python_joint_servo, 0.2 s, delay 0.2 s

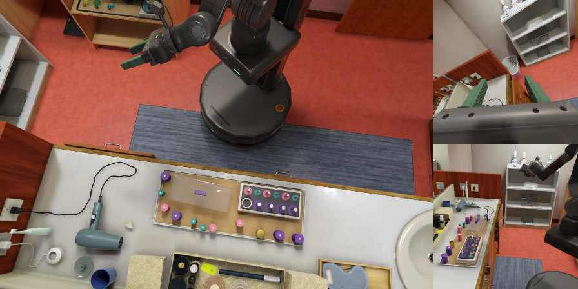R joints -9 11 125 -108 42 -17, 500 -67 378, 75 -53 -39, -66 -61 -44, 70. Torso joints 404. Camera 621 437 1073, -18 -21 -96, -74 67 0
arm.servo_j([-0.150, 0.199, 2.190, -1.888, 0.741, -0.299])
arm.gripper.move(0.070)
torso.move(0.404)

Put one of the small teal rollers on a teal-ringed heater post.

arm.servo_j([-0.290, 0.302, 2.106, -1.634, 0.880, -0.120])
arm.gripper.move(0.032)
